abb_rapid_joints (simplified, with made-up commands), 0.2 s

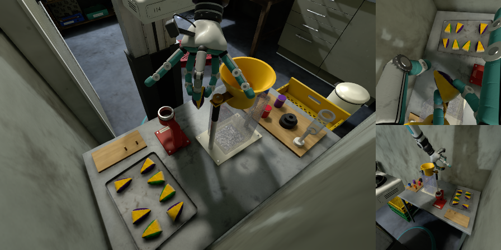R joints 6 15 129 104 -23 105, 561 -149 368, 41 -43 -80, -61 52 -60, 51, tips 0 -33 147, 111 -36 131, 20 27 147, -19 27 147, -113 -37 129. Torso joints 878. Camera 817 -334 673, -50 30 -81, 54 84 -3
MoveAbsJ [5.9,15.1,129.2,103.8,-23.5,104.8], v10, fine, tool0;
g_MoveTo 50.6;
Set_thumb [0.0,-33.0,147.0];
Set_index [110.7,-35.9,131.2];
Set_middle [20.0,27.2,147.0];
Set_ring [-19.4,26.8,146.5];
Set_little [-112.9,-36.9,128.9];
Set_torso [877.9];

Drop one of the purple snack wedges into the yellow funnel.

MoveAbsJ [0.8,9.4,131.4,109.8,-23.9,98.4], v300, fine, tool0;
g_MoveTo 47.1;
Set_thumb [0.0,-33.2,147.2];
Set_index [113.8,-36.9,128.0];
Set_middle [15.9,25.7,145.7];
Set_ring [-15.4,25.6,145.8];
Set_little [-112.9,-36.9,129.0];
